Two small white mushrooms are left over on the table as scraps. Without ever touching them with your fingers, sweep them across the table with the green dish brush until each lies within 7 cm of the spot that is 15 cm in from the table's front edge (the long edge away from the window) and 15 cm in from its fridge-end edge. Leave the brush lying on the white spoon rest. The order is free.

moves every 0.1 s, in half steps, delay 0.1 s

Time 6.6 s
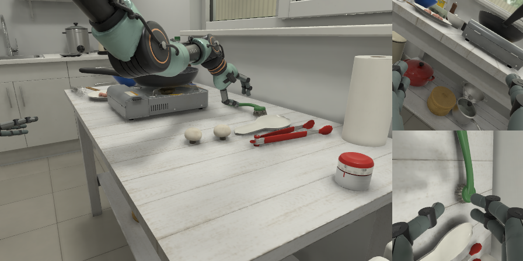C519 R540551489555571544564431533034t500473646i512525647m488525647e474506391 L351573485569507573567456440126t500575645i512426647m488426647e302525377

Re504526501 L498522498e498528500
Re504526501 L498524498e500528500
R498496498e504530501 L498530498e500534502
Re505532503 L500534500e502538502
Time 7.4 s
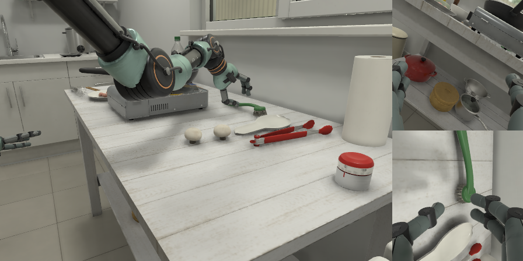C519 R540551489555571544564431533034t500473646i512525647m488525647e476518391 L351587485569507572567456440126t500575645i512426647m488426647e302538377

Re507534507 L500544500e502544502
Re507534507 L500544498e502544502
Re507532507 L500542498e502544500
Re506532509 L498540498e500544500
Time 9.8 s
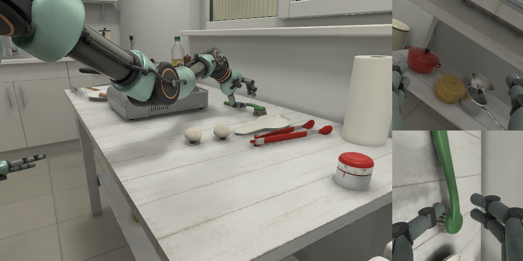C519 R548557506561562549555422530034t500474646i512525647m488525647e477525405 L351608486569507573567456440126t500575645i512426647m488426647e302560377

R514526511
R511518506
R505510503
hold
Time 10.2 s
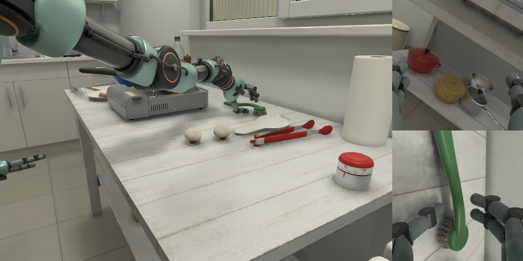C519 R551563508562561549554421530034t500474646i512525647m488525647e478517409 L351608485569507573567456440126t500575645i512426647m488426647e302560377

hold
hold
hold
Rt500505500i500496500m500496500
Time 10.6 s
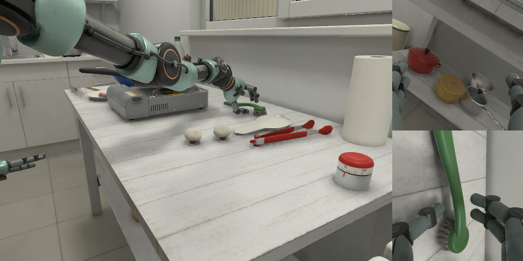C519 R551563509562561549554421530034t500474646i512525647m488525647e478515410 L351608485569507573567456440126t500575645i512426647m488426647e302560377

R501496496t500506500i500495500m500495500
Rt500506500i500495500m500495500
Rt500506500i500495500m500495500
Rt500506500i500495500m500495500
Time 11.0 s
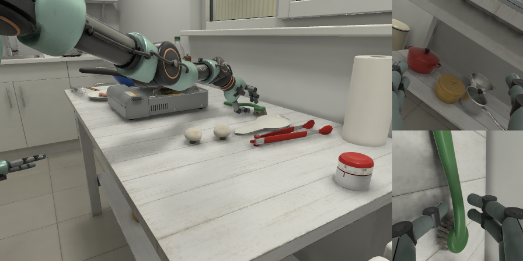C519 R552563509562561549554421530024t500479646i512520647m488520647e478515410 L351608485569507572567456440126t500575645i512426647m488426647e302560377

Rt500506500i500495500m500495500
Rt500506500i500495500m500495500
Rt500506500i500495500m500495500
Rt500501500i500495500m500500499
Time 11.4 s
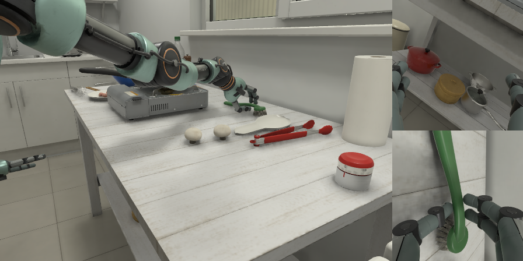C519 R552563509562561549554421530012t500486646i512515647m488516647e478515410 L351608486569507572567456440126t500575645i512426647m488426647e302560377

Rt500502499i500499500m500498499
Rt500514493i500490496m500488495
Rt500527485i500481491m500479491
Rt500533479i500474486m500473487
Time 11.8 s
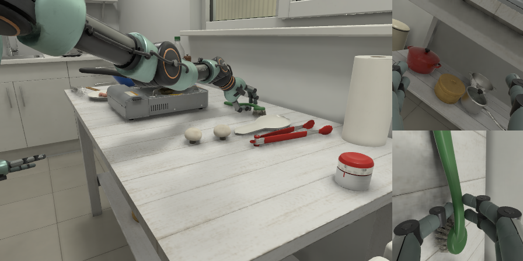C519 R552563509562561549554421530008t500489645i512513647m488515646e478515410 L351608486569507572567456440126t500575645i512426647m488426647e302560377

Rt500530481m500473487
Rt500528482i500474486
hold
R499494496 L500496498
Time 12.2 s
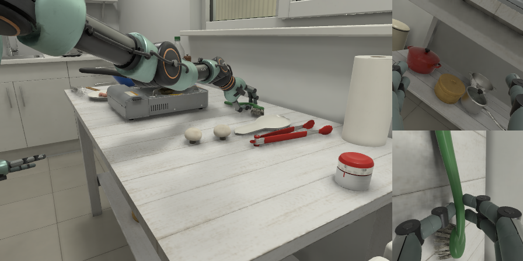C519 R552563509562561549554421530005t500491644i512513646m488514646e478515410 L351608485569507572567456440126t500575645i512426647m488426647e302560377

R499488496e500492500 L500488498e500492502
R499476496e500480500 L498478498e502480502
R499464496e500464500 L498466498e501466504
R499456496e500458500 L498458498e502460502
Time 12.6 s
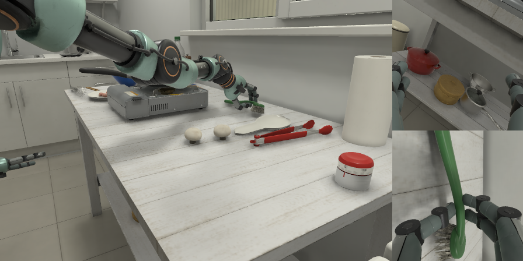C519 R552561509562561549554421530005t500492644i512513646m488514646e478514410 L351606486569507572567456440126t500575645i512426647m488426647e302558377

R498446498e500458500 L500450500e498458500
R498442498e500462498 L500446500e496458497
R497448495t500527483i500473485e500462500 L498452498e498458500
R499456496e500456500 L498454498e500456502
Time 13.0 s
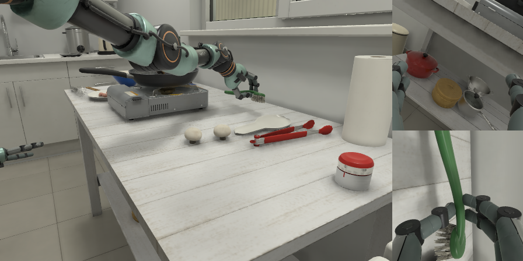C519 R552550509562561550554421530005t500492644i512513646m488514646e478506410 L351595486569507573567456440126t500575645i512426647m488426647e301550376

R498458498e500452502 L498460498e503458505
R498456498e500454502 L500458498e502458502
R496456497e500454502 L500456498e504458503
R497454495e500454500 L500454498e502456502
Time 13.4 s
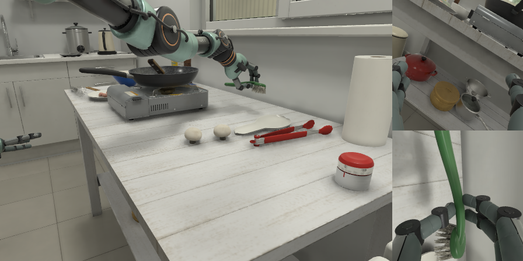C519 R552541509562561549554421530005t500491644i512513646m488514646e478498410 L351586485569507572567456440126t500575645i512426647m488426647e301541376

R499452496e500454500 L498454498e502456502
R499452496e500454502 L498456500e501458504
R499454496t500526484m500473486e500454502 L498456500e502458502
R498456498e500452502 L500456498e504458503
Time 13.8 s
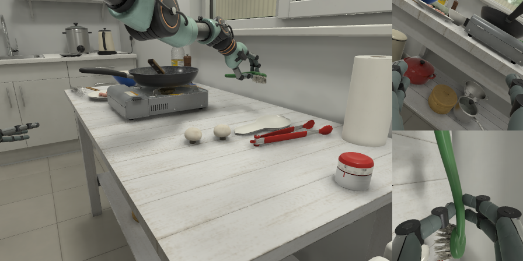C519 R552532508562561549554421530005t500491644i512513646m488514646e478489409 L351578486569507573567456441126t500575645i512426647m488426647e301532376

R498454498e500454502 L500456498e502458502
R498454498e500454502 L500458498e504458503
R499456496e500456502 L498458498e501458504
R499458496e500454502 L498458498e502458502
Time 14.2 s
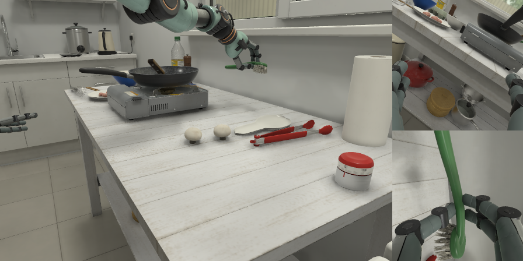C519 R552524509562561549554421530005t500491644i512513646m488514646e478480410 L351569486569507572567456440126t500575645i512426647m488426647e301524376

R499454496e500454502 L498456498e502458502
R499454496e500454502 L500456498e502458502
R497454495e500454502 L500456498e502458502
R497456495e500454502 L500458498e503458505
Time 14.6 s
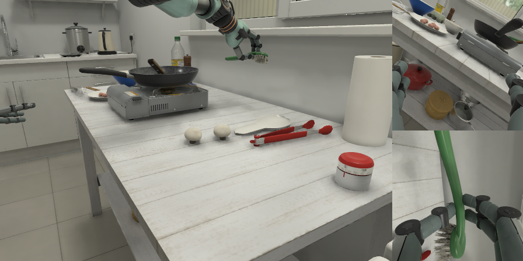C519 R552516509562561549554421530005t500491644i512513646m488514646e478472410 L351561485569507572567456440126t500575645i512426647m488426647e301515376

R498458498e499450504 L498460500e505456507
R498466498e499448506 L498468500e506460509
R499478496e499464504 L498480498e507474507
Rt500526485i500472484m500472486 L500490498
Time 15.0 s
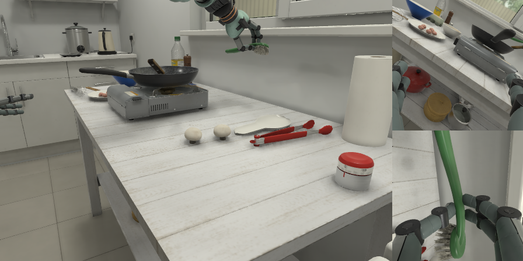C519 R552508509562561549554421530005t500491644i512513646m488514646e478462410 L351554485569507572567456440126t500575645i512426647m488426647e302507377

R499496496
hold
hold
hold
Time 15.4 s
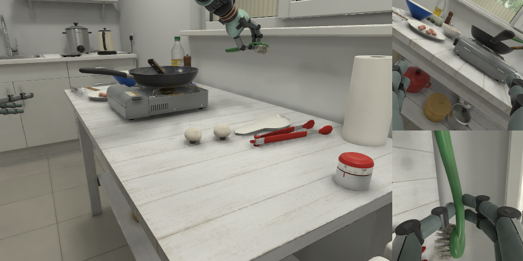C519 R552508509562561549554421530005t500491644i512513646m488514646e478461410 L351553486569507572567456440126t500575645i512426647m488426647e302505377

R493500482502494500500
R488506469502486500500
R482514456502480500500
R478514449504472499500
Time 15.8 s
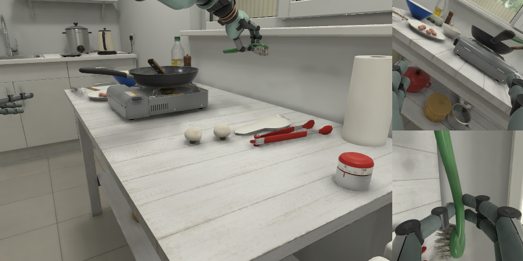C519 R550509505558561554553421533005t500491644i512513646m488514646e478469405 L351553486569507572567456440126t500575645i512426647m488426647e302505377

R474520438504468499500
R470524429504462499500
R464530415504454501500
R462532407506448501500
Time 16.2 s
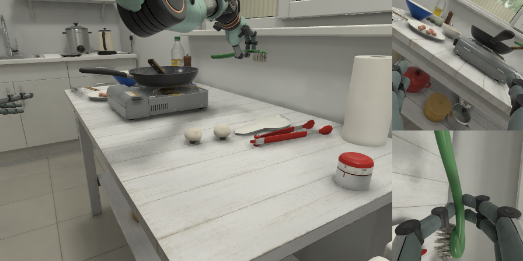C519 R544514493544559567543420542005t500491644i512513646m488514646e482486385 L351553485569507572567456440126t500575645i512426647m488426647e302505377

R459534400506446501500
R459534402506446499500
R460534406506448501500t500525486
R464530415506450501500
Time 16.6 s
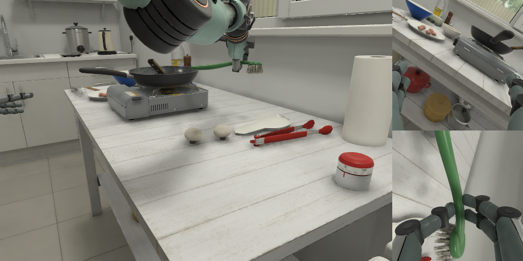C519 R535522473516557581525418552005t500491644i512513646m488514646e492490356 L351553485569507572567456440126t500575645i512426647m488426647e302505377

R466528418504452501500
R466530416504452501500
R465532411506452501500
R464534407506450501500
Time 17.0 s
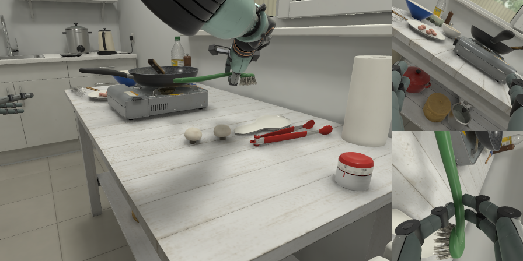C519 R526528457488555583507417556005t500491644i512512646m488514646e499484339 L351553486569507572567456440126t500575645i512426647m488426647e302505377

R462536405506446499500
R462534405506444499500
R462534407506446501500
R460534406506446501500
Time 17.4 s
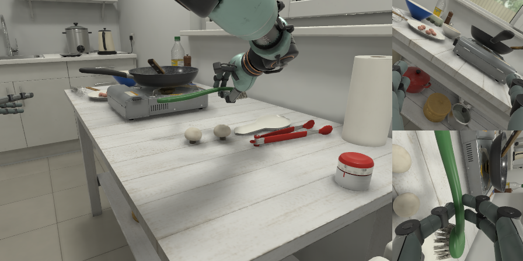C519 R518535440461552576489415552005t500491644i512512646m488514646e501479331 L351553485569507572567456440126t500575645i512426647m488426647e302505377

R456538405506446501500
R457536408504446499500
R460544414504452499500
R468554428502462500500
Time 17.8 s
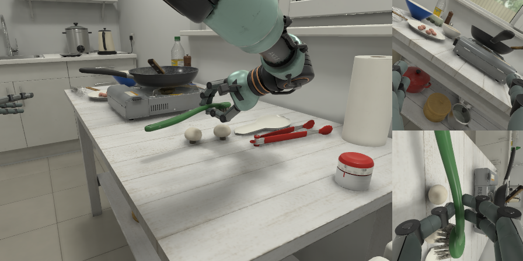C519 R508543418433549556469413538005t500491644i512512646m488514646e500480331 L351553485569507572567456440126t500575645i512426647m488426647e302505377

R477556451500476500500i500472483
R486548471
R491530486500496500500
hold
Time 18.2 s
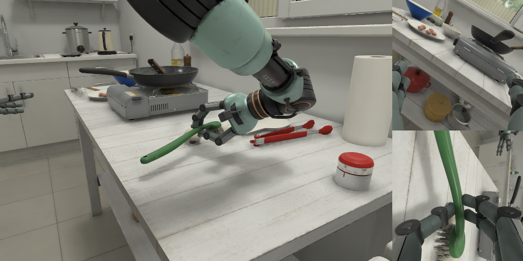C519 R504554409425548546464413533005t500491644i512512646m488514646e497486336 L352553486569507572567456440126t500575645i512426647m488426647e302505377

hold
hold
hold
R500498500498500500500
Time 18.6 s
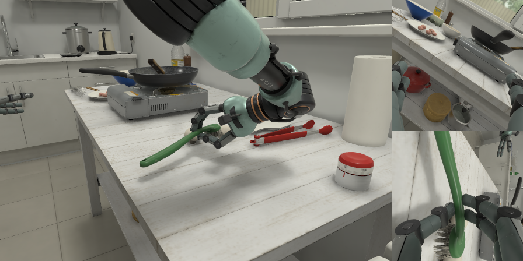C519 R504555409425548546464412532005t500491644i512512646m488514646e496486336 L351553485569507573567456440126t500575645i512426647m488426647e302505377

hold
R498496498
hold
hold
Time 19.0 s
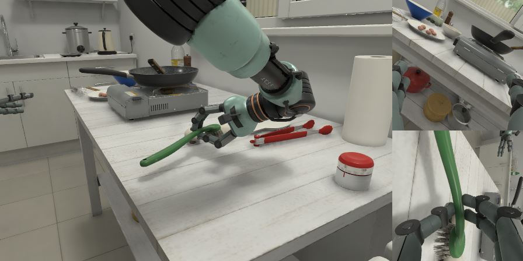C519 R504555409425548546464413533005t500491644i512512646m488514646e496486337 L351553485569507572567456440126t500575645i512426647m488426647e302505377

hold
R496512497
R496528497502500498500
R496534497
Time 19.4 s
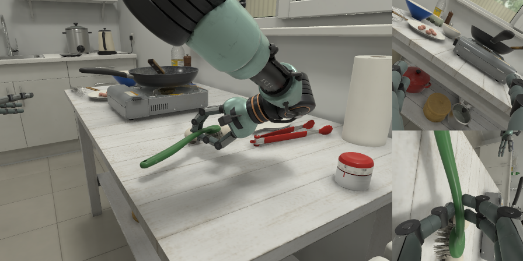C519 R504556409425548546464413533005t500491644i512512646m488514646e496486337 L351553485569507572567456440126t500575645i512426647m488426647e302505377

R496528499
R496516497500502500500
hold
R498498498t500525487i500472483m500472485
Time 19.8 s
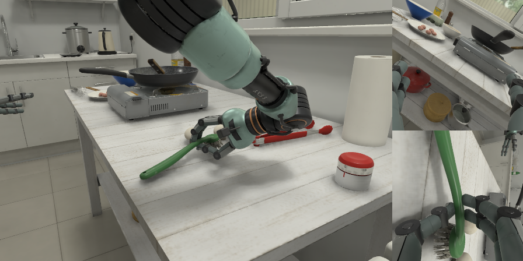C519 R503562409426548547464412532005t500491644i512512646m488514646e494489342 L352553486569507572567456440126t500575645i512426647m488426647e302505377

hold
Rt500519491i500478488m500479490
Rt500507497i500493497m500493497
Rt500500499i500501500m500501500
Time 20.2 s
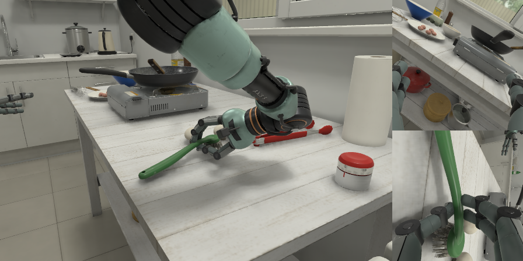C519 R503561409426548547464413533006t500489645i512511645m488513646e494489342 L351553485569507572567456440126t500575645i512426647m488426647e302505377

Rt500499499i500503500m500503500
R498498498t500498499i500504500m500504500
Rt500497499i500505500m500504500
Rt500488500i500510501m500510500
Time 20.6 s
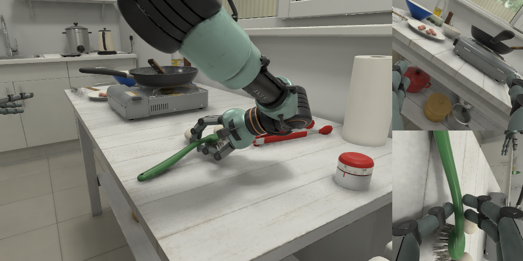C519 R503562408426548547464413533012t500486645i512515645m488517646e494489342 L351553485569507572567456440126t500575645i512426647m488426647e302505377

Rt500486500m500507500
Rt500486500
Rt500494500
Rt500500501
